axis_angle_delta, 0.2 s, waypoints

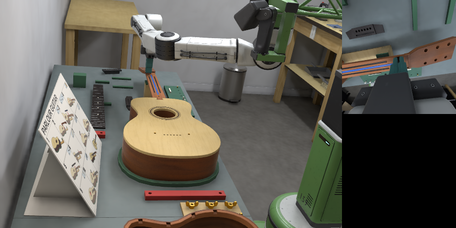R 688 -467 988, 0 0 -100, 0 -100 0, 4. Base. Camera 969 1390 1624, -20 -89 -41, -98 16 12

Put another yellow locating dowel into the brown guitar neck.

position: -0.1 0.1 -0.5; rotation: -0.15 -0.99 0.04 0.2; gripper: 0.0
base: 0.0 0.0 0.0
